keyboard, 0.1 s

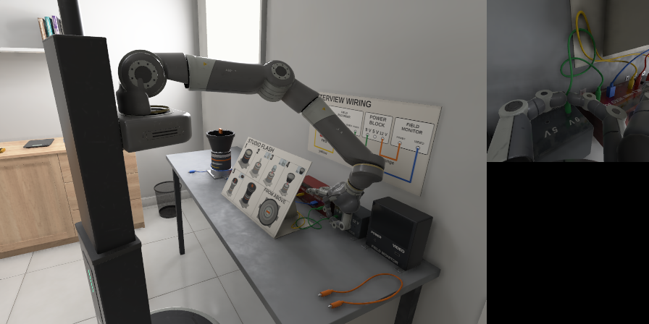R 329 540 908, -21 89 41, -31 -46 83, 0, tips 0 -14 157, 30 126 155, 0 9 160, -30 126 155. Base. Camera 579, 0 33 94, 100 -1 0

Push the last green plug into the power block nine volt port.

> d2 w1
